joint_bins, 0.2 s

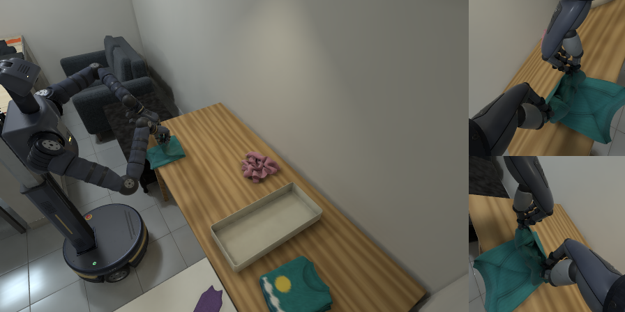R joints 49 24 -47 106 43 -83 19, 543 -45 938, -1 -1 -100, 80 60 -1, 0, tips 16 38 125, 21 52 126, 5 52 126, -13 47 122, -28 49 109. L joints 96 39 -108 112 57 -52 61, 534 76 939, 0 -1 -100, -89 46 0, 0, tips 12 -47 122, 21 -44 123, 2 -50 125, -13 -47 122, -28 -49 109. Torso joints 691. Base. Camera 398 -1229 1896, 33 64 -69, 89 -46 0

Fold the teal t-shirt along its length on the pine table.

128 128 128 128 128 128 128 0 128 128 128 128 128 128 128 128 128 128 128 128 128 128 128 128 128 128 128 128 128 128 0 128 128 128 128 128 128 128 128 128 128 128 128 128 128 128 128 128 128 128
